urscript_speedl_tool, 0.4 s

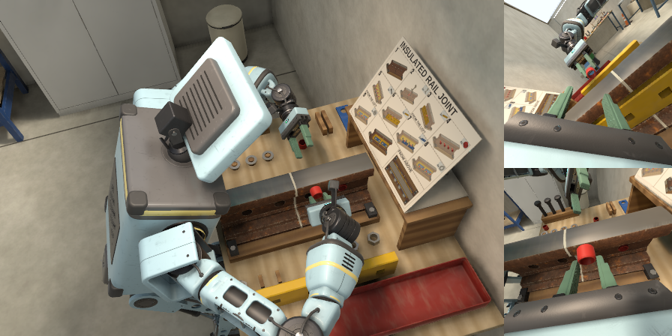R 66 1097 702, -19 58 79, 97 0 23, 31. L 35 1068 869, 24 16 -96, -52 85 1, 55. Base. Camera 1316, -9 79 60, 99 12 0

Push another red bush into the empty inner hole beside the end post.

speedl(in_tool([-0.133, -0.005, 0.169, 0.00, 0.00, 0.00]), a=5) # right
rq_move(215) # right
speedl(in_tool([-0.095, 0.082, -0.121, -0.86, -0.51, -0.01]), a=5) # left
rq_move(128) # left
set_base([0.000, 0.000, 0.000])
